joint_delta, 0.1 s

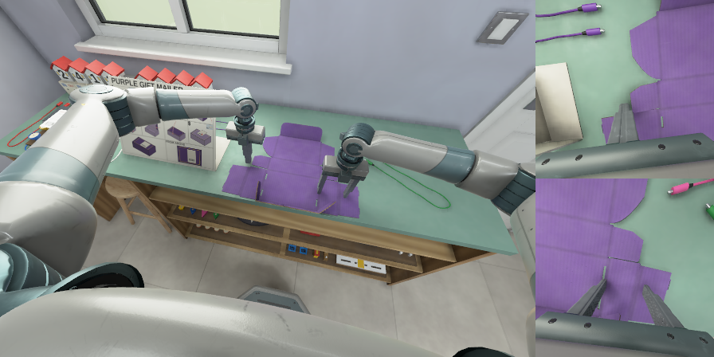R joints 69 34 -89 105 70 -84 71, 556 -140 815, 0 0 -100, 2 -100 0, 83. L joints 77 34 -95 90 78 -78 57, 638 199 825, 0 1 -100, -1 -100 -1, 0. Torso joints 735. Base. Head 11 54. Camera 125 15 1450, 57 12 -81, 20 -98 0

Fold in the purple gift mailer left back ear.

R495499496495495506492501 L493490497488506519498500 T499 B500500500
